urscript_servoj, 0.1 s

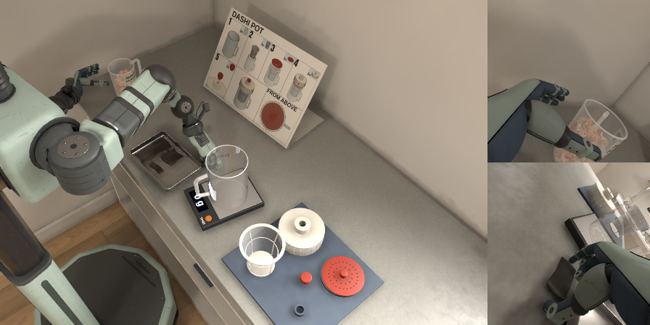R joints 89 -15 28 62 71 -24 83, 471 -149 8, 1 0 -100, -15 -99 0, 45, tips 11 0 101, 12 79 102, 5 36 62, -8 34 56. L joints -12 48 133 120 -72 24 -75, 435 307 132, 93 -31 -18, -31 -95 1, 81, tips 12 11 103, 18 -89 104, 3 -90 106, -11 -90 102. Torso joints 778. Base. Camera -142 -815 1130, 47 40 -78, 65 -76 0
servoj([1.5492, -0.2629, 0.4841, 1.0843, 1.2411, -0.4186, 1.4525]) # right
rq_move(112) # right
set_thumb([0.011, 0.000, 0.101]) # right
set_index([0.012, 0.079, 0.102]) # right
set_middle([0.005, 0.036, 0.062]) # right
set_ring([-0.008, 0.034, 0.056]) # right
servoj([-0.2079, 0.8436, 2.3145, 2.0981, -1.2555, 0.4248, -1.3153]) # left
rq_move(0) # left
set_thumb([0.012, 0.011, 0.103]) # left
set_index([0.018, -0.089, 0.104]) # left
set_middle([0.003, -0.090, 0.106]) # left
set_ring([-0.011, -0.090, 0.102]) # left
set_torso([0.778])
set_base([0.000, 0.000, 0.0000])

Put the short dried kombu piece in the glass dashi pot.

servoj([1.5243, -0.2710, 0.4673, 1.0572, 1.2336, -0.4254, 1.4423]) # right
rq_move(115) # right
set_thumb([0.013, 0.000, 0.101]) # right
set_index([0.013, 0.079, 0.102]) # right
set_middle([0.005, 0.037, 0.063]) # right
servoj([-0.2026, 0.8412, 2.3156, 2.0993, -1.2531, 0.4310, -1.3211]) # left
set_thumb([0.013, 0.011, 0.104]) # left
set_index([0.018, -0.088, 0.105]) # left
set_torso([0.777])
set_base([0.000, 0.000, -0.0002])
